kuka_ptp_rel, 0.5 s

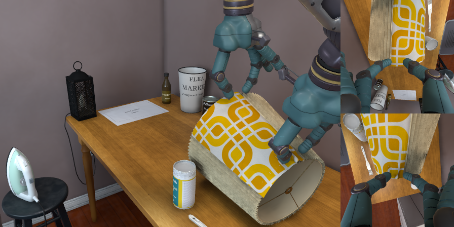R joints 18 50 -6 69 10 50 -23, 859 -404 287, 21 31 -93, 97 -14 18, 39, tips 0 -35 232, 37 164 206, 0 32 235, -37 163 208. L joints -23 71 6 42 -30 71 27, 896 -151 384, 15 3 -99, -98 13 -14, 38, tips 0 35 232, 37 -164 207, 0 -32 235, -37 -164 206. Torso joints 233. Camera 218 -771 662, 52 77 -38, 83 -56 0

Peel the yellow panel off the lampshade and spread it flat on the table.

R: PTP_REL {A1 0.69, A2 -0.53, A3 0.85, A4 2.46, A5 0.77, A6 -3.25, A7 -0.93}
R: GRIP(39.2)
L: PTP_REL {A1 0.13, A2 -0.45, A3 -0.48, A4 2.19, A5 -0.47, A6 -1.92, A7 0.59}
L: GRIP(39.0)
